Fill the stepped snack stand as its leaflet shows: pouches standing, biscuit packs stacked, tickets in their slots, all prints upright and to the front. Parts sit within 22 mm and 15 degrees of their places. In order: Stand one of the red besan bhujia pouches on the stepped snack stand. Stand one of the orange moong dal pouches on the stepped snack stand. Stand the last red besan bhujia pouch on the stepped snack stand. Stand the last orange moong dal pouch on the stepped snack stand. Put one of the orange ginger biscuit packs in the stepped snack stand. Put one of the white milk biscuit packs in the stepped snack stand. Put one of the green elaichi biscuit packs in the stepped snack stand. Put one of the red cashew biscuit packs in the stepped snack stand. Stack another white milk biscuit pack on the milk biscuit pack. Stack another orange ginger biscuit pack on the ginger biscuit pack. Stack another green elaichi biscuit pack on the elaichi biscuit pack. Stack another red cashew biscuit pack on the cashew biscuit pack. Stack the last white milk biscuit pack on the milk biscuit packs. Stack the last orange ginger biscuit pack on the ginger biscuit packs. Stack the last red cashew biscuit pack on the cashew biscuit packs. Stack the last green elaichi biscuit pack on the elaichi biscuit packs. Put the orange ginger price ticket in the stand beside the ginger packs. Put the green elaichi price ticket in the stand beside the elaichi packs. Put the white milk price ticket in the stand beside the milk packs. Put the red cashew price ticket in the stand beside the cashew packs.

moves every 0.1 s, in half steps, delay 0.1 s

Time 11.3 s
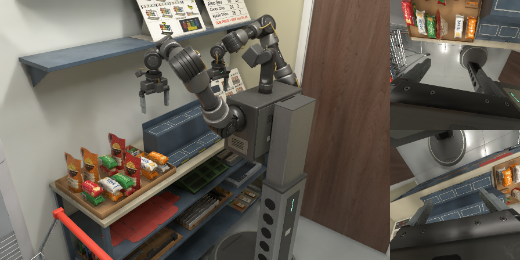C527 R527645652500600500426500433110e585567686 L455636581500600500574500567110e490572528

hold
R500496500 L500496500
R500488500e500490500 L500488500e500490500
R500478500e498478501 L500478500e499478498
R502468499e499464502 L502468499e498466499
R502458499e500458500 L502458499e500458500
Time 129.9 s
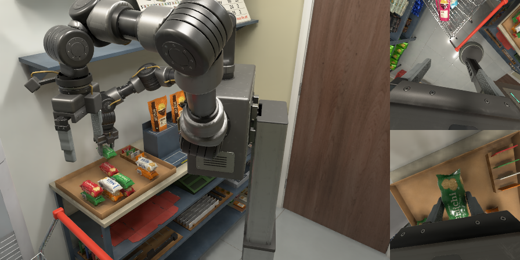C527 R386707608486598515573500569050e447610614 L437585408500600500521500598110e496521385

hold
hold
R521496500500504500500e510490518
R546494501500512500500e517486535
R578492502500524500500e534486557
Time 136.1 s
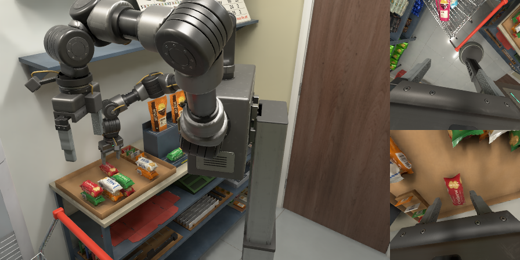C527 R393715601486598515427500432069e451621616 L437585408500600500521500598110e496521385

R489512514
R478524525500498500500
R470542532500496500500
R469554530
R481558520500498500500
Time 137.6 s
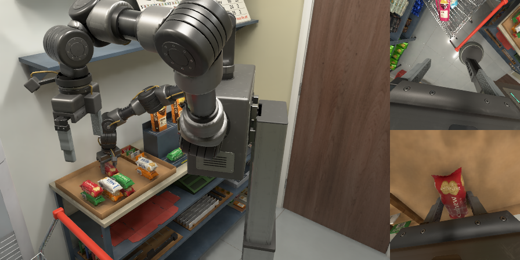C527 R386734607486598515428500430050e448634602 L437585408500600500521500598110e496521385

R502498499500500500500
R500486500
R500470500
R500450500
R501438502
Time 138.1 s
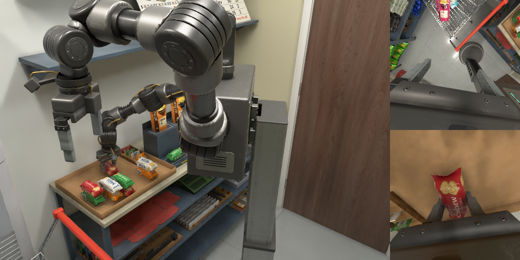C527 R386730607485598515428500430050e449630607 L437585408500600500521500598110e496521385

R500440500
R502456499
R500476500
hold
hold
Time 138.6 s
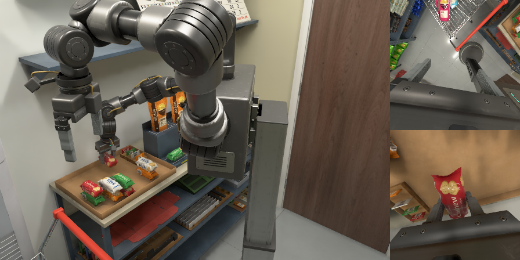C527 R386719607485598515428500430050e449624612 L437585408500600500521500598110e496521385

hold
R502500499
R510492499500498500500
R525476501500494500500
R549456502500488500500
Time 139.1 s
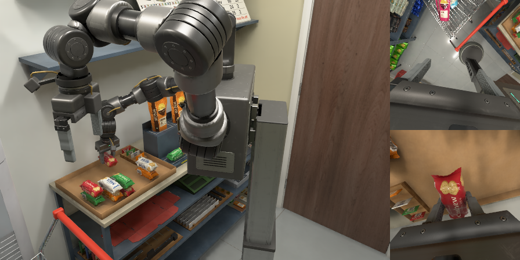C527 R388718607485598515429500430050e451623616 L437585408500600500521500598110e496521385

R573440501500482500500
R601442501500476500500
R622460503499470498500
R634480502499466498500
R640492500499464498500e588490578
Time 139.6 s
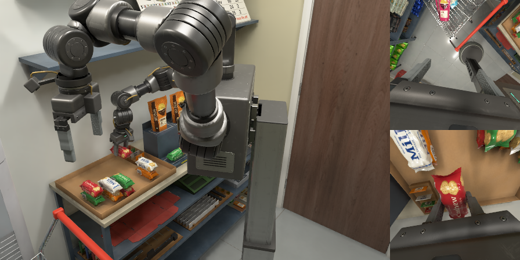C527 R411706607482598512445500416050e468617639 L437585408500600500521500598110e496521385

R639500502499462498500e590492569
R636502509499462496500e597494565
R635502526499460496500e616496566
R629502547498458499500e638486565
R618504567498456501500e655478556
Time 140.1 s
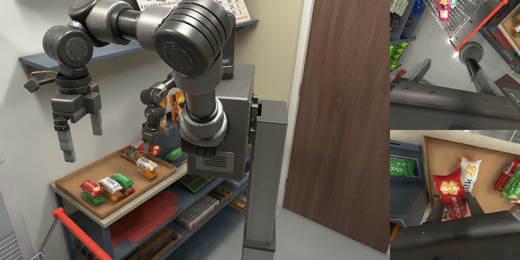C527 R446706611480598505477500403050e497615656 L437585408500600500521500598110e496521386

R607508585500456500500e662470545
R594510597500458500500e655462531
R589512603500458500500
R587512603500456500500
R587512603500456500500
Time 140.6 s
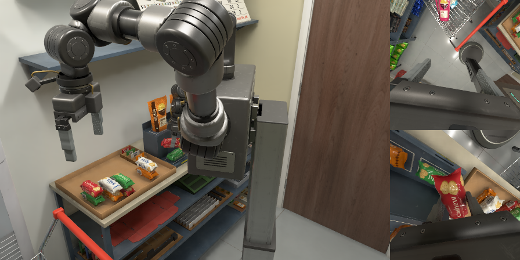C527 R472708635480598497516500401050e535606663 L437585408500600500521500598110e496521385

R588514605500458500500
R590514605500460500500
R587514603502460501500
R588514605502462501500
R587514603502464499500
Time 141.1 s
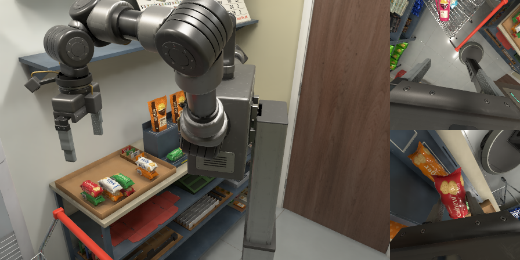C527 R493712659482598490547500412050e550599662 L437585408500600500521500598110e496521385

R590512605502466499500
R584516606500468500500
R580522607500470500500
R564538596502474499500
R541556575502484499500
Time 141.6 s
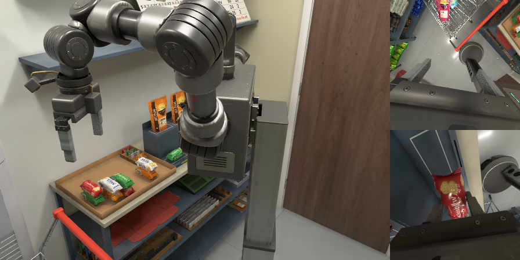C527 R517717689485598484573500432050e547602662 L437585408500600500521500598110e496521385

R519564551502492499500
R502556529
R494544514
R492536509
R495526506
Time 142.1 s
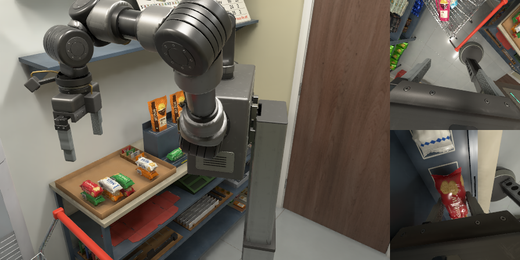C527 R520730699486598484577500436050e538615662 L437585408500600500521500598110e496521385

R496514501
hold
hold
R498502501500500500516
hold
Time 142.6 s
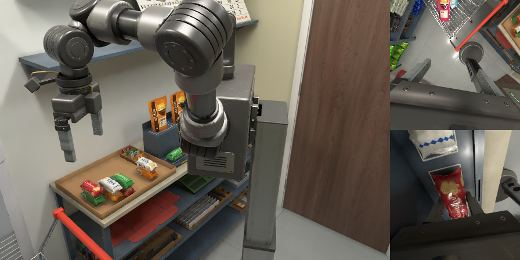C527 R520733700486598484577500436050e535619661 L437585408500600500521500598110e496521385

hold
hold
R500496500
R500478500
R501458498
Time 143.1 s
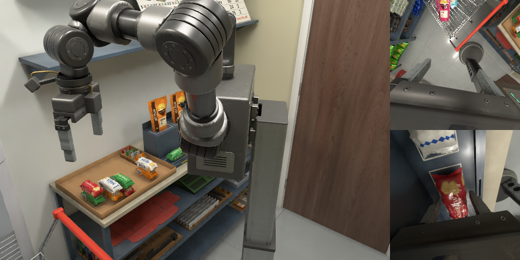C527 R520733700486598484577500436066e535619661 L437585408500600500521500598110e496521385

R504438493
R503426482499502498500
R484424455501516498500
R459432425505530494503
R432454406506538492500e553462490 Le502500499
